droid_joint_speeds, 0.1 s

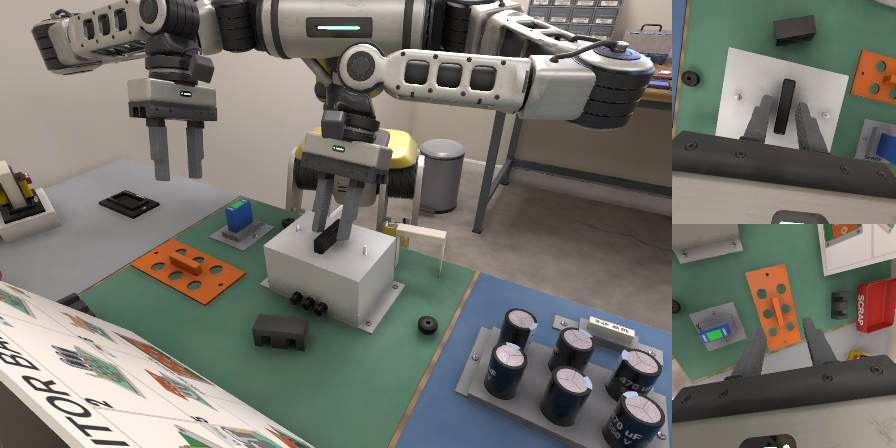R joints 83 55 -73 131 -106 93 3, 398 -176 163, 36 5 -93, 88 -33 33, 45. L joints 80 33 -85 123 -121 86 70, 414 54 105, 40 -13 -91, -33 -95 -1, 30. Torso joints 388. Base. Camera 863 171 408, -82 -20 -54, -22 97 -2

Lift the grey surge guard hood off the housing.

[0.00, -0.02, 0.00, -0.04, -0.01, 0.00, -0.02, 0.59, -0.03, -0.03, -0.03, -0.03, -0.04, -0.02, 0.01, 0.73, 0.000, 0.000, 0.000, 0.00]
